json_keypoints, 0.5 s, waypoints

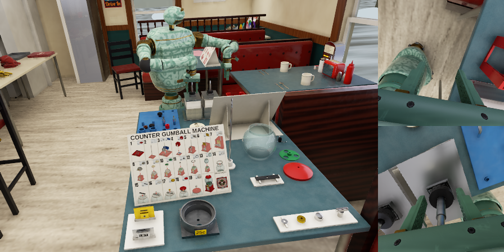R 474 -116 174, 0 0 -100, -64 -77 0, 54. L 413 265 179, 0 0 -100, 87 -49 0, 56. Base. Camera 1827 -1096 778, -73 51 -46, 59 81 -4
{"right": {"points": [473.5, -115.5, 294.3, 497.5, -87.2, 174.4, 450.2, -143.9, 174.3]}, "left": {"points": [413.1, 264.6, 298.8, 446.3, 246.6, 178.8, 380.2, 283.6, 178.9]}, "base": [0.0, 0.0, 0.000]}

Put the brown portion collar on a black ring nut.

{"right": {"points": [472.7, -115.2, 334.2, 496.7, -86.8, 214.3, 449.5, -143.6, 214.1]}, "left": {"points": [413.1, 264.4, 298.9, 446.2, 246.4, 178.8, 380.1, 283.5, 179.0]}}
